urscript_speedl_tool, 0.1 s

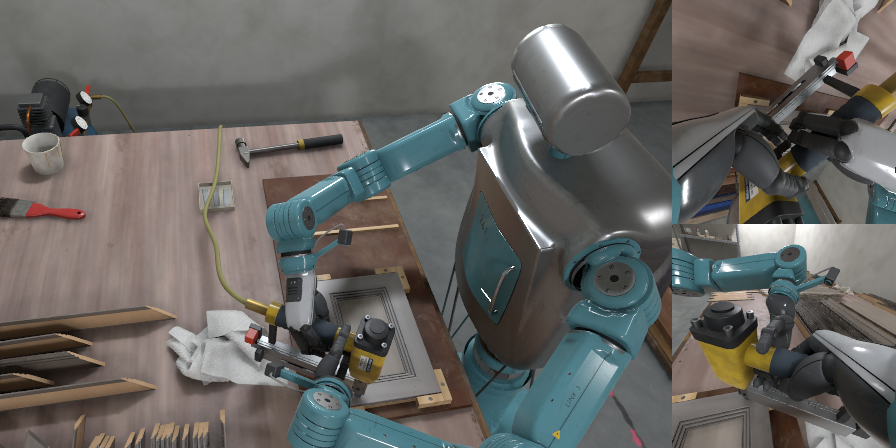R 51 829 548, 52 83 -18, -37 3 -93, 0, tips 14 44 122, 20 52 122, 5 51 121. L 74 813 537, 31 0 95, 3 -100 -1, 63, tips 16 -8 124, 21 -85 125, 4 -85 125. Base. Camera 1784, 5 70 71, 100 -8 0

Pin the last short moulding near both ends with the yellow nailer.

speedl(in_tool([-0.006, 0.002, 0.002, -0.02, 0.00, -0.03]), a=5) # right
rq_move(255) # right
set_thumb([0.000, 0.000, 0.000]) # right
set_index([0.000, 0.000, 0.000]) # right
set_middle([0.000, 0.000, 0.000]) # right
speedl(in_tool([0.001, -0.022, 0.001, 0.00, 0.00, 0.00]), a=5) # left
rq_move(118) # left
set_thumb([0.000, 0.000, 0.000]) # left
set_index([0.000, 0.000, 0.000]) # left
set_middle([0.000, 0.000, 0.000]) # left
set_base([0.000, 0.000, 0.00])
